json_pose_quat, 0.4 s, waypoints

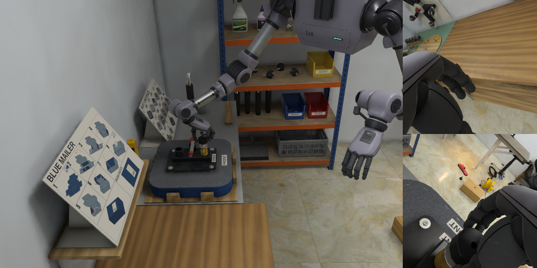R 387 -417 209, 0 0 -100, -86 50 0, 49, tips 15 15 124, 23 79 125, 5 78 125, -11 40 66, -27 38 60. L 389 330 417, 0 0 -100, -100 0 0, 60, tips 15 -9 125, 24 -85 126, 5 -85 125, -14 -85 122, -36 -85 110. Base. Camera 1329 711 1143, -54 -66 -52, -74 67 -7
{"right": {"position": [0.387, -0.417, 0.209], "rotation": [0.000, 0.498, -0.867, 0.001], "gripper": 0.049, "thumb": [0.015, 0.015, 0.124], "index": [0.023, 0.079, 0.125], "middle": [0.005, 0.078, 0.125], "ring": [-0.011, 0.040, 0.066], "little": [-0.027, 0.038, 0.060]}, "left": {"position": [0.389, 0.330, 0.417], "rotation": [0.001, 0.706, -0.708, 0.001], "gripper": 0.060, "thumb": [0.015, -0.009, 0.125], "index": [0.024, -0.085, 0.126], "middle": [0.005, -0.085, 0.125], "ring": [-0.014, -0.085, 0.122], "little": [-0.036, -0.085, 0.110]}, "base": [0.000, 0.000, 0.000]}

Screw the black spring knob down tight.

{"right": {"rotation": [0.000, 0.414, -0.910, 0.000], "gripper": 0.028, "thumb": [0.015, 0.018, 0.124], "index": [0.023, 0.071, 0.125], "middle": [0.005, 0.077, 0.125], "little": [-0.027, 0.038, 0.059]}, "left": {"thumb": [0.015, -0.010, 0.124], "index": [0.024, -0.084, 0.126], "ring": [-0.014, -0.084, 0.122]}}
